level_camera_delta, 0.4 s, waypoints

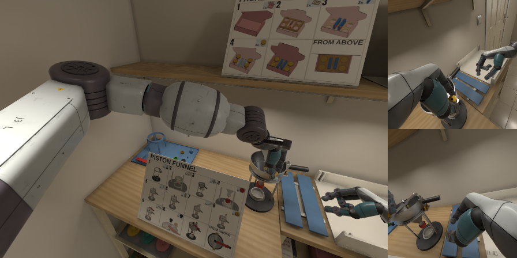R 492 520 329, -68 65 34, 46 0 89, 10, tips 21 37 153, 23 80 154, 8 54 93. L 301 428 399, 16 97 -19, -76 0 -65, 10, tips 22 -35 153, 24 -75 155, 9 -56 79. Base. Camera 695, 0 52 85, 100 0 0

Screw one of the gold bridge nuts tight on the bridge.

R500500500500501499501t500500500i500500500m500500500 L502499502500550498490t499491498i501508498m500500500 B500500500
